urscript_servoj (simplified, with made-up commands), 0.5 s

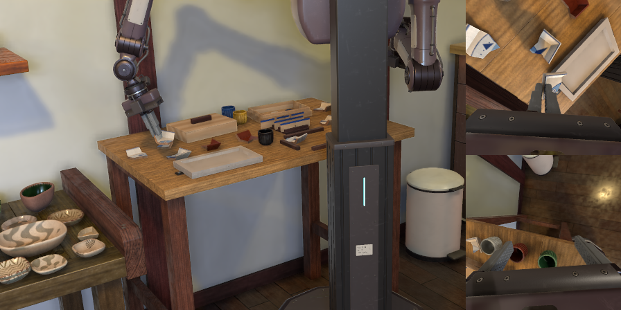R joints -12 -1 4 120 13 -93 33, 428 -258 131, 25 0 -97, -74 -64 -20, 110. L joints -3 113 -77 96 -12 37 70, 116 565 108, -6 -33 -94, -36 -87 33, 5. Torso joints 841. Base. Camera -1786 396 653, 95 -3 -32, -5 -100 -6
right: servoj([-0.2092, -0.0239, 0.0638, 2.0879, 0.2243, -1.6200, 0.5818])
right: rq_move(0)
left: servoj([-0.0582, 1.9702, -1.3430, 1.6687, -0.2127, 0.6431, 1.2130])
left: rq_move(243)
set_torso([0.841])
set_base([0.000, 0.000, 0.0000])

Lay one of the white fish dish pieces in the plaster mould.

right: servoj([-0.2084, -0.0235, 0.0633, 2.0872, 0.2244, -1.6202, 0.5823])
left: servoj([0.1182, 1.9887, -1.6528, 1.7633, 0.0128, 0.6478, 1.5535])
left: rq_move(255)
set_base([0.000, 0.000, -0.0003])
